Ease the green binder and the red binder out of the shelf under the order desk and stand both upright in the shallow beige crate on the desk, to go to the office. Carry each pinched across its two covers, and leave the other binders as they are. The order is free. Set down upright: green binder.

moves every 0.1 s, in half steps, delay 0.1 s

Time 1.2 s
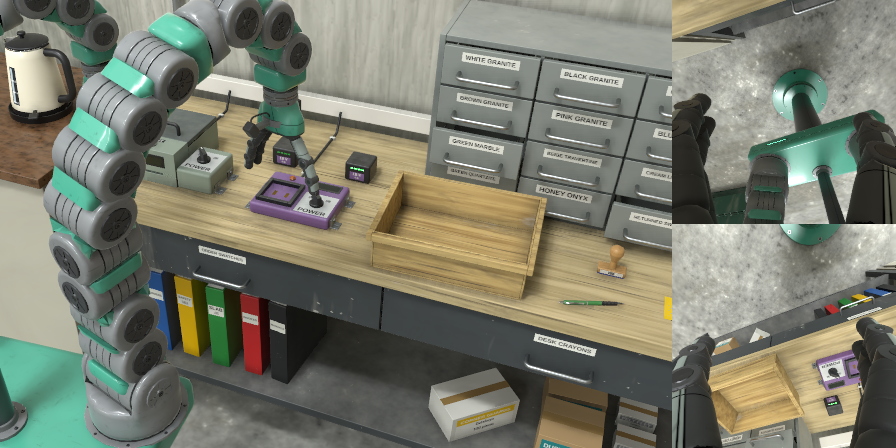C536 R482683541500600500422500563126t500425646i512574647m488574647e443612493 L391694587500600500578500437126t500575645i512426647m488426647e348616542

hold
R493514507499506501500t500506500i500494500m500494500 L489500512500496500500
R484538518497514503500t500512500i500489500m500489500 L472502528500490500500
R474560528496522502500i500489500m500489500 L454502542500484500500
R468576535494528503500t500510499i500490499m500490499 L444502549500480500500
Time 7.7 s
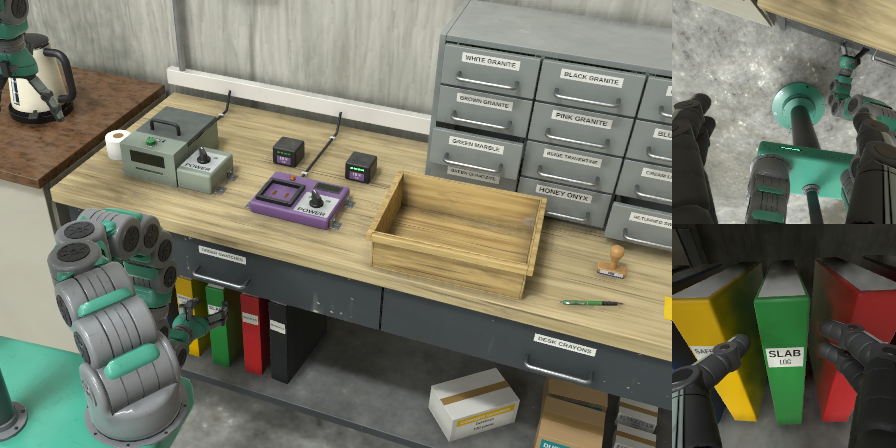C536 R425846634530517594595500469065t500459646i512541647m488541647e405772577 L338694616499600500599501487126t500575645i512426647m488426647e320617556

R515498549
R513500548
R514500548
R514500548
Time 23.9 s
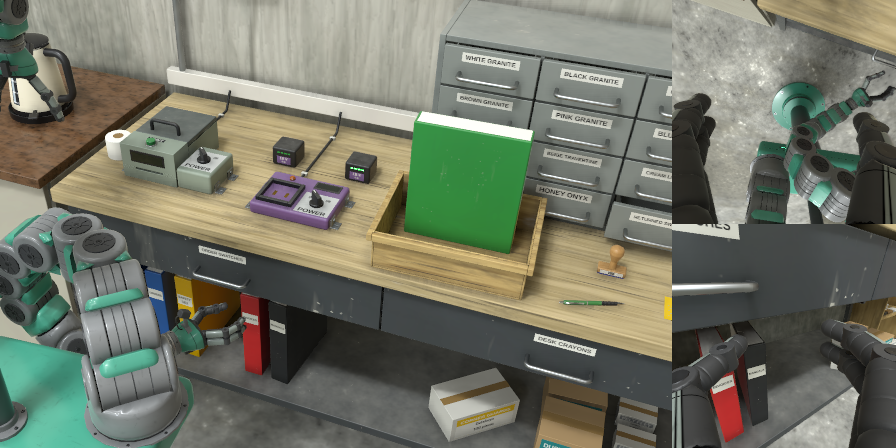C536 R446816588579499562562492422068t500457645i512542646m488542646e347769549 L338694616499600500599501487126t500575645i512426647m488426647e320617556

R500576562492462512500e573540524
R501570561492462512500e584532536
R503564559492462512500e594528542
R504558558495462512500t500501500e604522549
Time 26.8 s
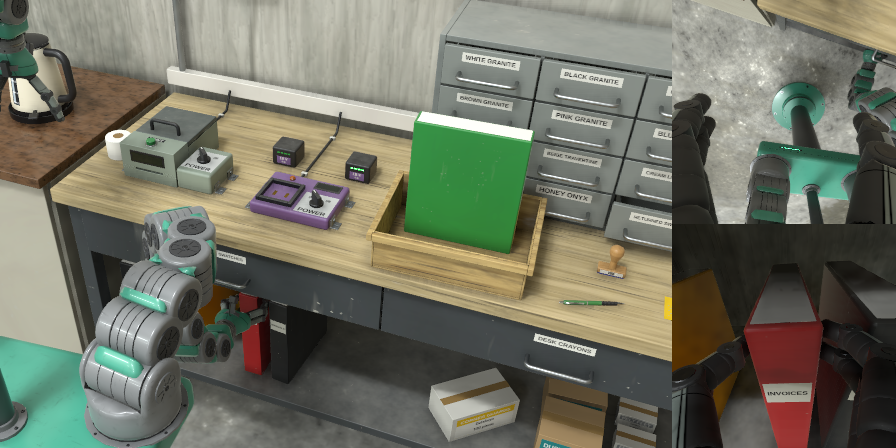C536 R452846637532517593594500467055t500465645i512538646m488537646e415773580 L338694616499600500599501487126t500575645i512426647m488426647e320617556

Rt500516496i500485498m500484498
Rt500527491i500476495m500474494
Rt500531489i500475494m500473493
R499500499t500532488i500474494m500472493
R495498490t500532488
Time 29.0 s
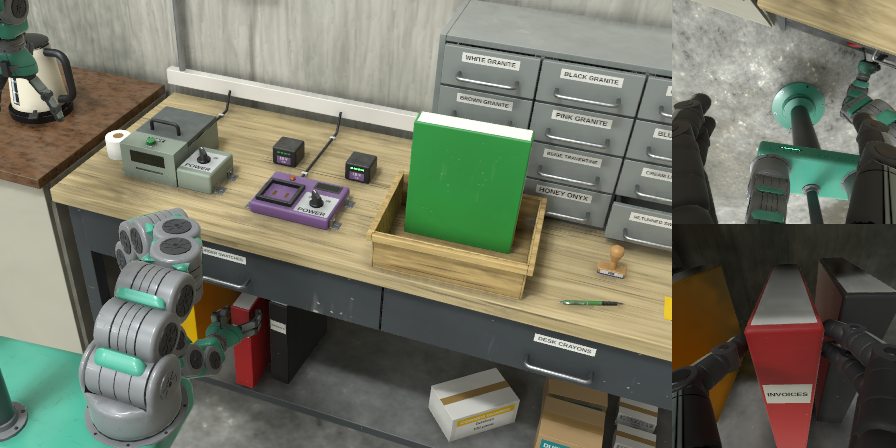C536 R448846624532517593595500467067t500458645i512542647m488542646e402777574 L338694616499600500599501487126t500575645i512426647m488426647e320617556

R503500511
R508500521
R511500532
R513500536
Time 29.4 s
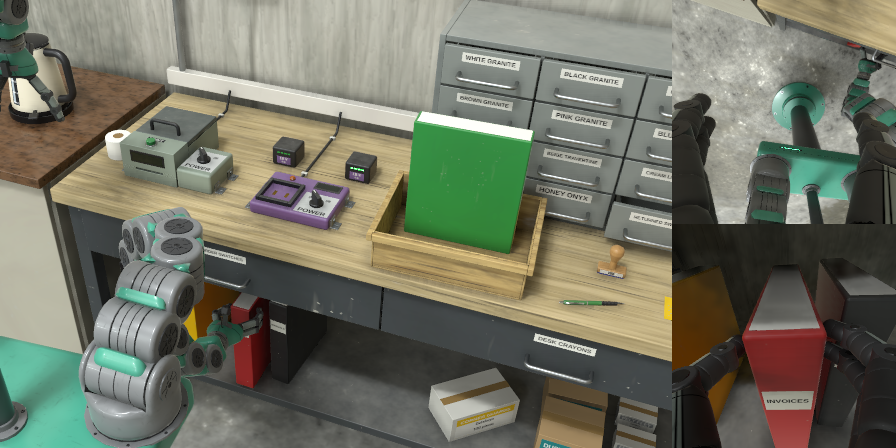C536 R448846626532517593594500467067t500458645i512542647m488542646e404776575 L338694616499600500599501487126t500575645i512426647m488426647e320617556

R512500535
R510500531t500503500i500497500m500497500
R510500525t500505500i500495500m500495500
R507500520i500495500m500495500
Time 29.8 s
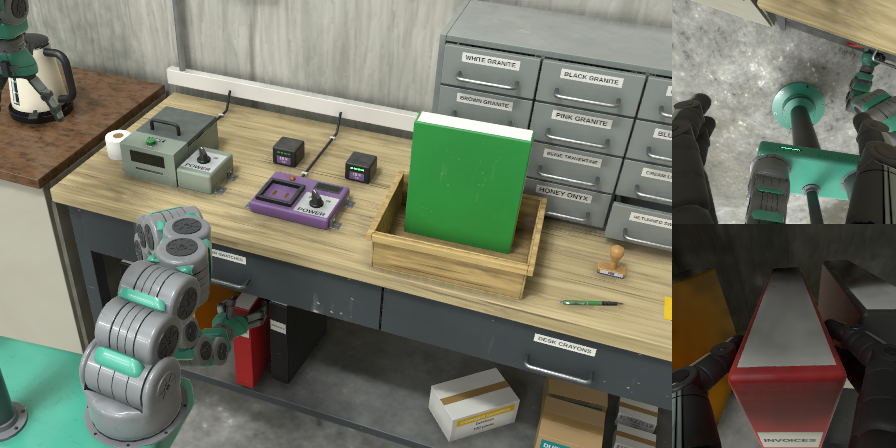C536 R451846634532517593594500467067t500458645i512542647m488542646e412774579 L338694616499600500599501487126t500575645i512426647m488426647e320617556

R503500511t500505500i500495500m500495500
Rt500505500i500501500m500495500
R500500500t500505500i500501500m500495500
Rt500505500i500495500
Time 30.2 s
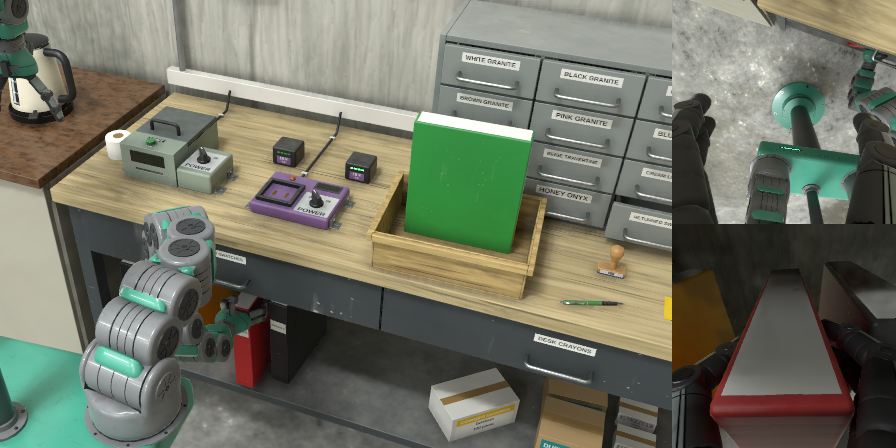C536 R452846637532517593594500467056t500464645i512537647m488537647e415773580 L338694616499600500599501487126t500575645i512426647m488426647e320617556

Rt500516497i500484498m500486498
Rt500527491i500475494m500477494
Rt500530489i500474493m500474493
Rt500532488i500472492m500472492
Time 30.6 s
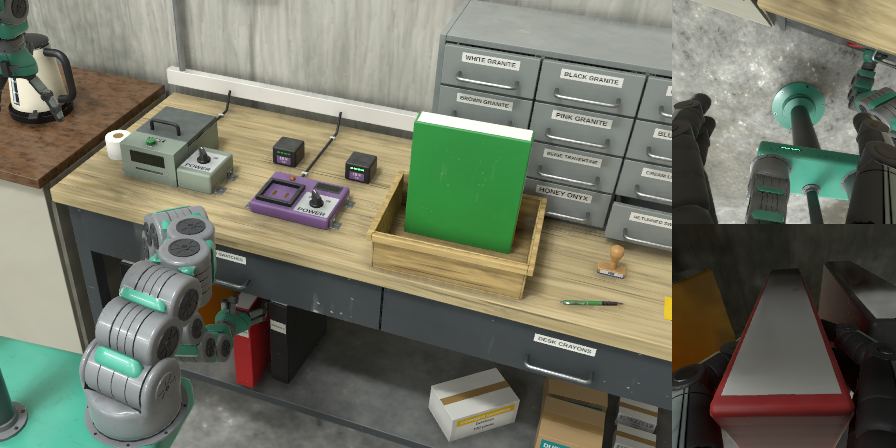C536 R452846637532517593594500467050t500467645i512535646m488535646e415773580 L338694616499600500599501487126t500575645i512426647m488426647e320617556

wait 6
R498498496
R494494483
R487488467
R482482448
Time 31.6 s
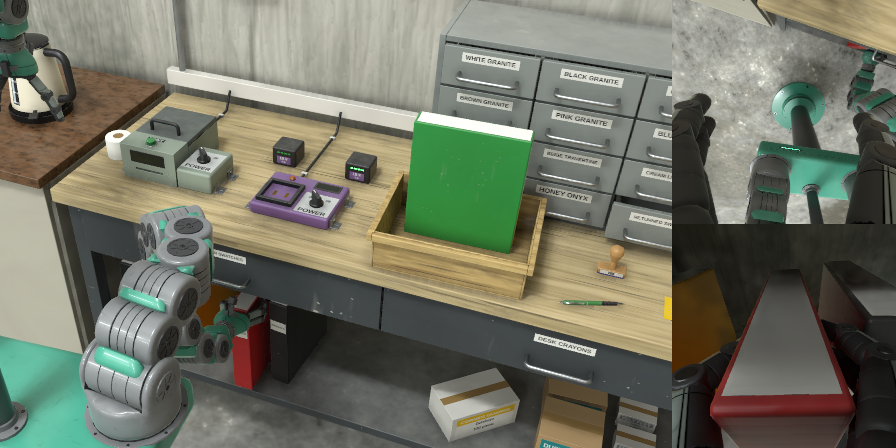C536 R451845634532518593595500467050t500467645i512535646m488535646e413773580 L338694616499600500599501487126t500575645i512426647m488426647e320617556

R479480437
R477480430
R474482428e406524436
R468486425501504499500e394528420
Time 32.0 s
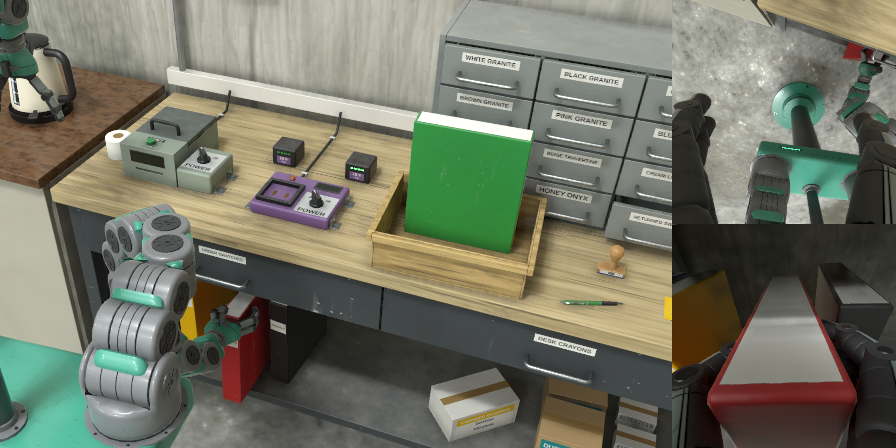C536 R447842623531518593595501468050t500467645i512535647m488535646e397775572 L338694616499600500599501487126t500575645i512426647m488426647e320617556

R460486425501510499500e381528413
R456488433501518499500
R455490445501524499500
R454494450501528499500
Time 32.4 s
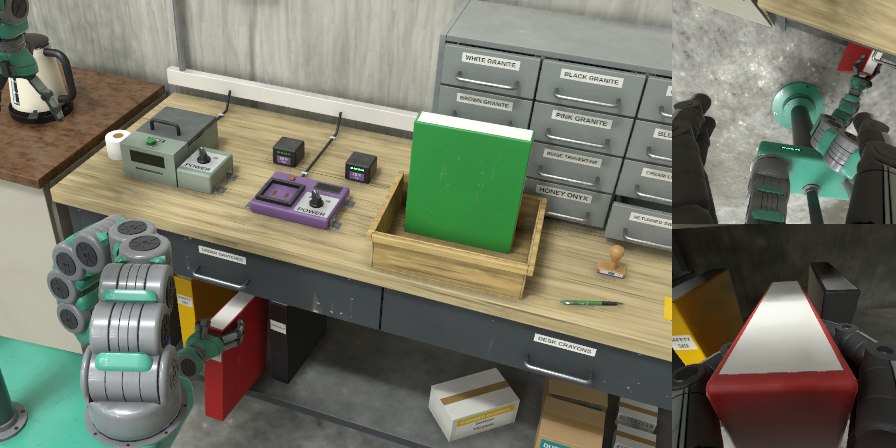C536 R440840607537519591593500463050t500467645i512534647m488534646e373780554 L338694616499600500599501487126t500575645i512426647m488426647e320617556

R457494450501532499500e399488448
R461492448501538499500e405478462
R469488450501542499500
R481482456501542499500
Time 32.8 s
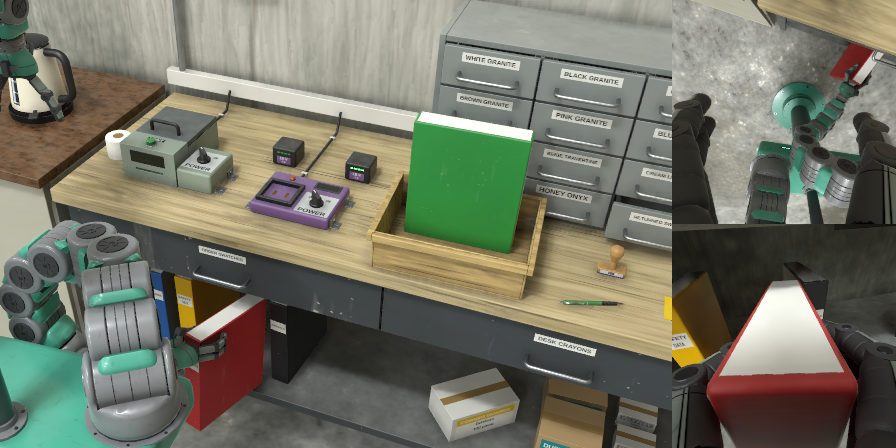C536 R430839595559518579580500440050t500467645i512534647m488534646e351778543 L338694616499600500599501487126t500575645i512426647m488426647e320617556

R492474458500542500500
R500466459500540500500
R508456459501540499500
R518446457501542499500
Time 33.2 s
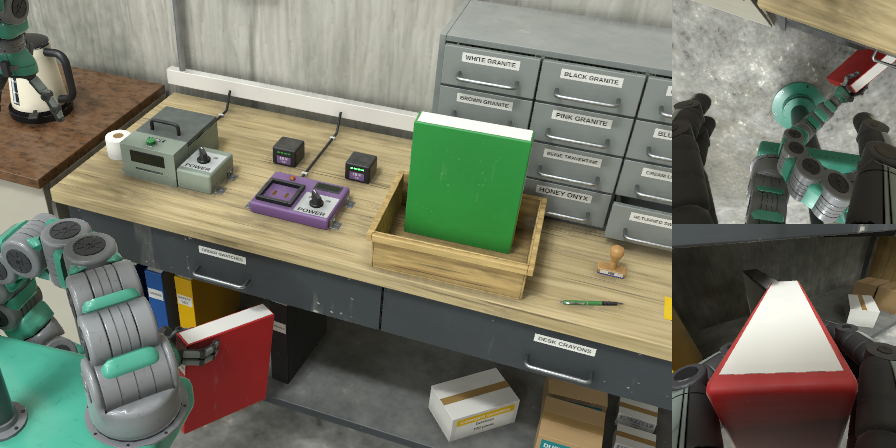C536 R430834587577518561562500422050t500467645i512534647m488534646e339770546 L338694616499600500599501487126t500575645i512426647m488426647e320617556

R526436453503542497500
R532426456501540496500
R540418456501540493500
R548412457501538493500
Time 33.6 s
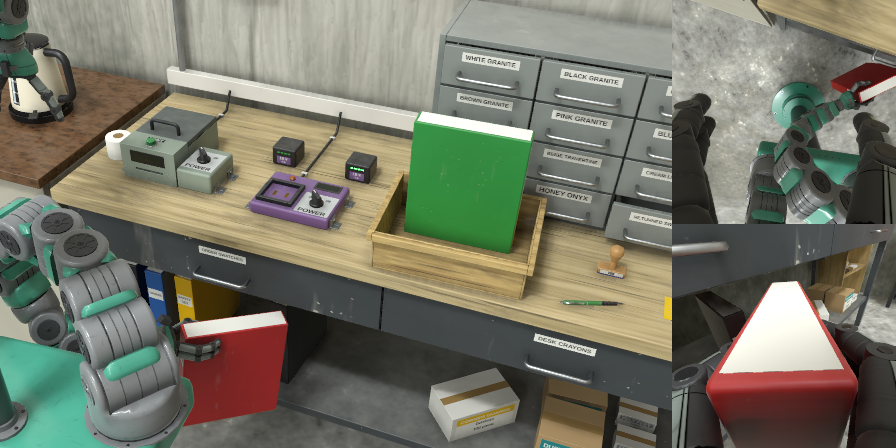C536 R436819575593517534534500406050t500467645i512534647m488534646e338755556 L338694616499600500599501487126t500575645i512426647m488426647e320617556

R552408461501536493500
R552406469501532493500e566412555
R556404478501530493500e572412549
R556402483502526491500e577412543
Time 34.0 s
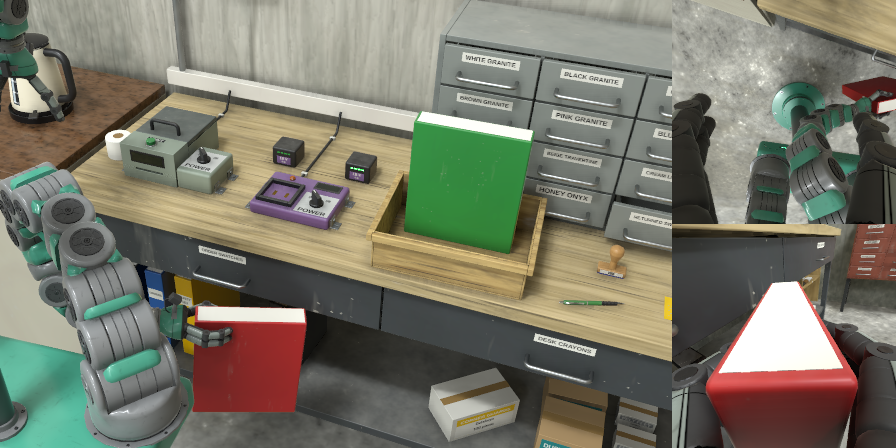C536 R446802568598514512512499401050t500467645i512534647m488534646e350735568 L338694616499600500599501487126t500575645i512426647m488426647e320617556

R559404486501524493500e584412539
R558404490501520493500e585412529
R559402492500518492500e584414520
R559404494500516492500
